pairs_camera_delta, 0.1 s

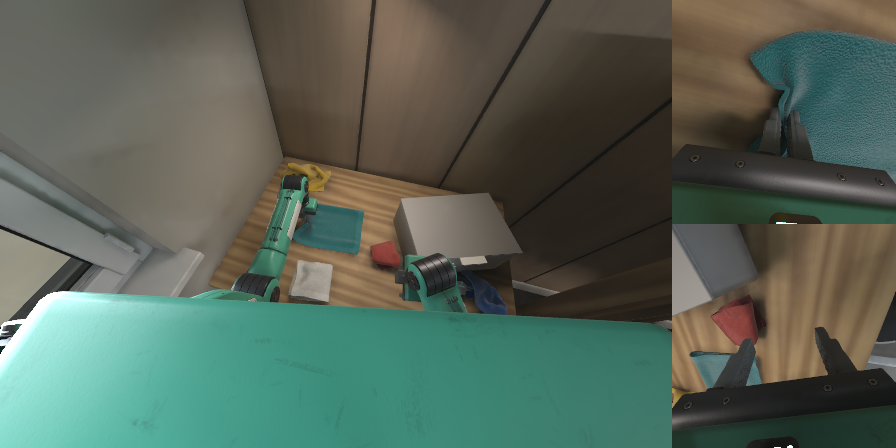R 199 168 659, 1 31 95, -10 95 -31, 69. L -120 -19 935, 9 53 84, 98 11 -17, 8. Base. Head 3 58. Camera 1603, 0 -53 -85

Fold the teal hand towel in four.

R: position x=+0 y=+0 z=+0 | L: position x=+0 y=+5 z=+4 rotation rx=-0.6 ry=-0.1 rz=+0.0 grip=-3 | head pan=-0.2 tilt=+0.0
